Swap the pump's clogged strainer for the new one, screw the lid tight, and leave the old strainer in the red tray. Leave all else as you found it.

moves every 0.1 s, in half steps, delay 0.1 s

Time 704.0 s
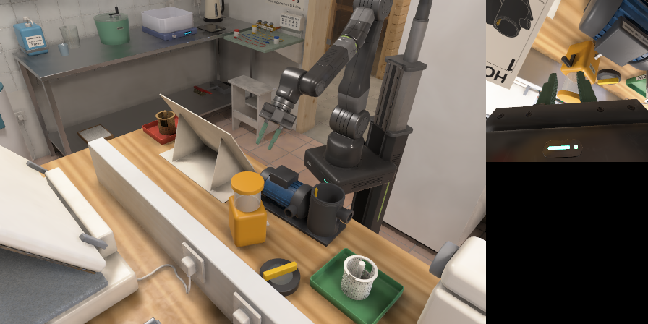C535 R521660494457578454590538480031e609564566

R562498428525448530500
R562498430525448530500
R562500430525446530500
R562500428525446532500
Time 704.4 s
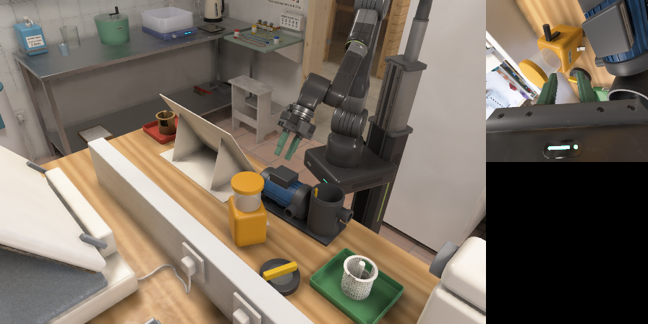C535 R534659478458578453578557525031e608564565

R562498428525446532500
R562498430525446532500
R560500430525446532500
R560500428523448532500
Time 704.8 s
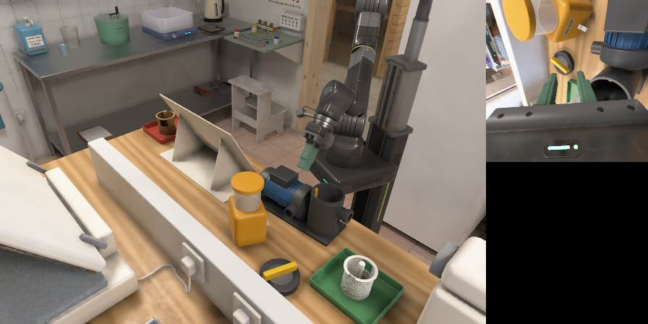C535 R550659460459577451538563567031e606565557

R560498428523448532500
R562498430525446532500
R560498430525446532500
R560498428523448532500
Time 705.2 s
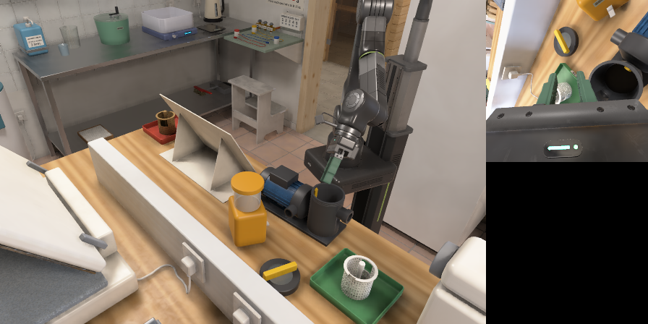C535 R563659444460576450492552585031e606566547

R562500430523448532500
R562504430523448534500
R560512430523448534500
R560522430523448534500
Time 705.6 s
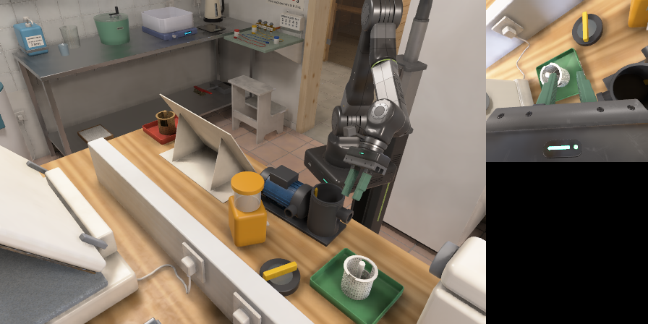C535 R577660428460576448448528581031e609569534

R554542437521452530500
R546566450518460526500
R531570467512472517500
R513554485
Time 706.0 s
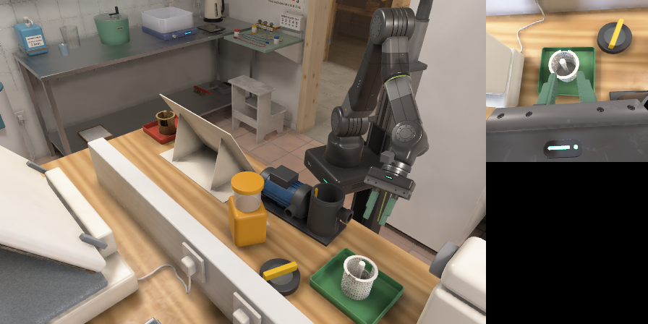C535 R588671414461576447421501561031e613575518

R502532500500496500500
R498512504
hold
hold
